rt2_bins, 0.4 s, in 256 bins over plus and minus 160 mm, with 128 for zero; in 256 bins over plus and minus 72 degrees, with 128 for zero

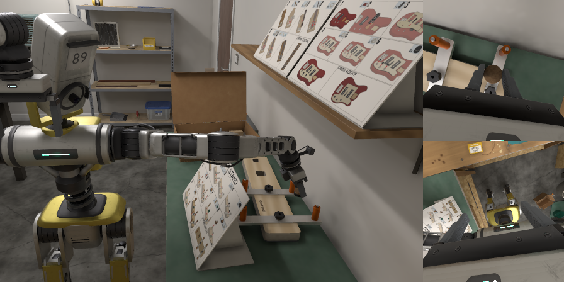R 278 22 512, 0 0 -100, 0 -100 0, 110. L 59 797 164, -1 42 -91, 100 1 -1, 37. Base. Camera 928 326 783, -90 14 -42, 14 99 4

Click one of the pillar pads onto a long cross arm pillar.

0 128 128 128 128 128 128 0 141 162 131 128 128 121 255 128 128 128
